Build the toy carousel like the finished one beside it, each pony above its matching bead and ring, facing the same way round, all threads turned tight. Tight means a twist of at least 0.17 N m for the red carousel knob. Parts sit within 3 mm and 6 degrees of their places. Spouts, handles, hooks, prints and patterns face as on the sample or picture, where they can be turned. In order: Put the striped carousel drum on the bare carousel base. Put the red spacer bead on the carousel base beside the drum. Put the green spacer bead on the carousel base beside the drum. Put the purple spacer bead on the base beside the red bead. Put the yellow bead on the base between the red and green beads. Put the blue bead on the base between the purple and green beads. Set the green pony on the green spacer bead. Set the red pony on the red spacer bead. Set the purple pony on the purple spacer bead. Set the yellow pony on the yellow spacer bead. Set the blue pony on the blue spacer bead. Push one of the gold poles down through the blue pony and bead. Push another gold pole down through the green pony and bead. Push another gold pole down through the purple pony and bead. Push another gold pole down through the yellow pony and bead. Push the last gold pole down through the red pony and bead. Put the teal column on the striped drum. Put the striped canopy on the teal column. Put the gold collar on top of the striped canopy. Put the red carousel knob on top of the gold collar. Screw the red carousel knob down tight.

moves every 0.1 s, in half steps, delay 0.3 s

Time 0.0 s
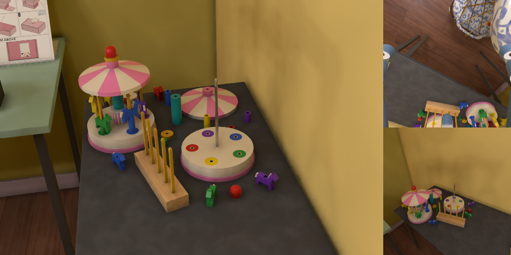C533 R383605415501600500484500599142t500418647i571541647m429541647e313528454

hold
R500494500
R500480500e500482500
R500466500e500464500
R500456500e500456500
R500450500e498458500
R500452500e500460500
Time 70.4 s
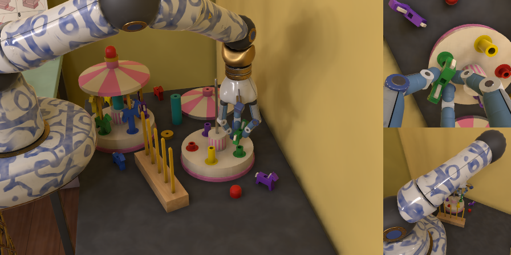C533 R522661494501600500417501556015t500481647i510508646m489508646e472561442

R498516502497500493500
R498520500497500493500
R500524502e506510503
R498526500498500498500e508516501
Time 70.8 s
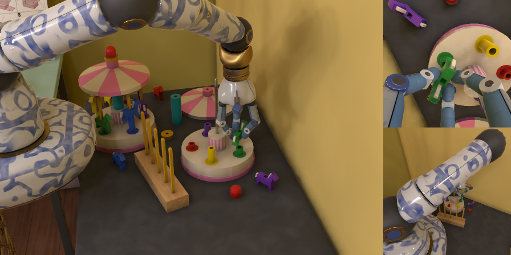C533 R521663494504600499417504556015t500481647i510508646m489508646e472561443

R500522500
R500514500
R500508500
Rt500504498m501498499
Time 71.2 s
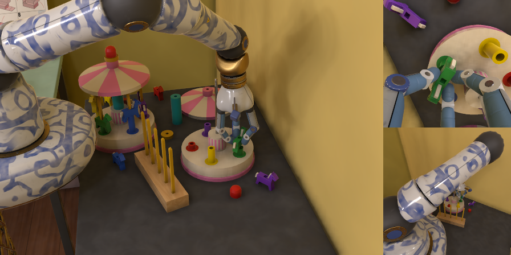C533 R521668494507600497418507556015t500481647i510508646m489508646e473563443

Rt500501500i500499500m500499500
Rt500499500i501500500m499500500
Rt500498500i502501500m498501500
Rt500498500i503501500m497501500
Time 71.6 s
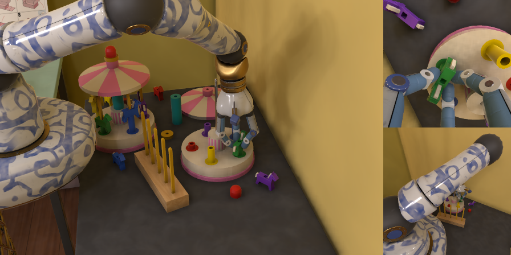C533 R521669495507600497418507556014t500481647i510508646m489508646e473564443

Rt500498500i503501500m497501500
Rt500495499i507503500m494503500
Rt500495499i509504500m492504500
Rt500497499
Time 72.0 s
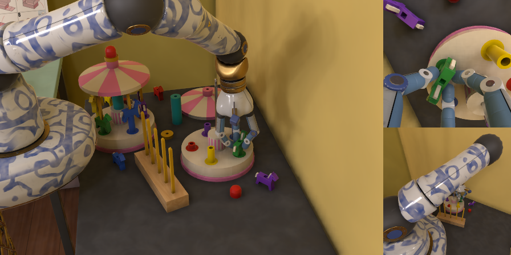C533 R521670495507600497418507556019t500478648i512509646m487509646e473564443

Rm495502501
Ri503501500
hold
Ri501500500m499500500
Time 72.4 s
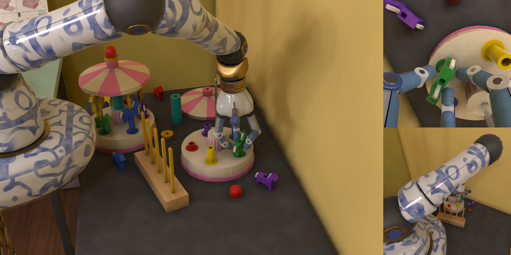C533 R521670495507600497418507556033t500474647i520513646m480513646e473564443

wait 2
R500484500
R500466500t500497500i503501500m497502500
R498448500i504502500m496502500
R498434502t500497500
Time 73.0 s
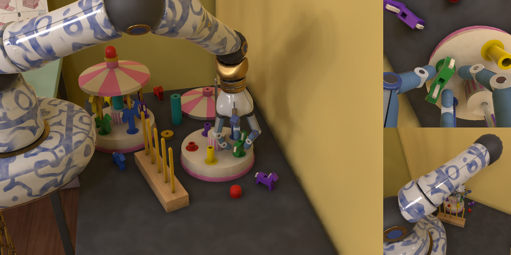C533 R522668495507600497418507556035t500474647i522513646m478513646e473563443

R497422506
R494414511e474460496
R489406518e474460500
R486404522
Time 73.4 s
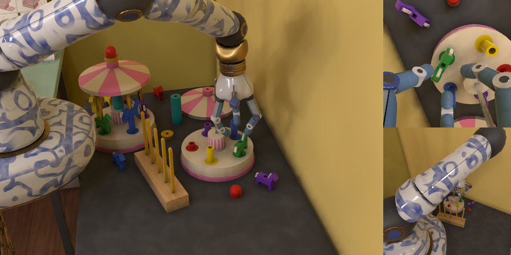C533 R521654495507600498418507556043t500471647i525515646m475515647e469555442

R486404524
R483406528
R478424535500500502500
R474446546
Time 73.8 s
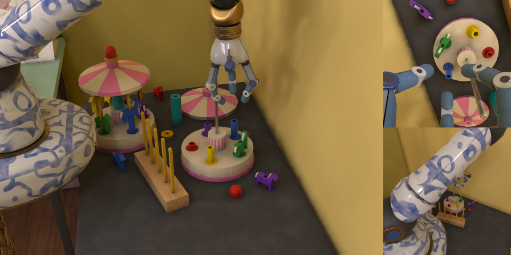C533 R519636499508600497418508556043t500471647i526515646m474515647e464548443

R468478560502498502500
R463508569e513506532
R458530574
R455542580502498502500
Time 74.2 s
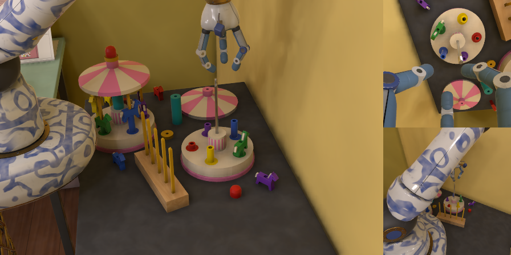C533 R512621510507600498417507556043t500471647i526515646m474515647e459540449

R455544580
R455546580502500502500
R455548580
R455546580502498502500e519530560
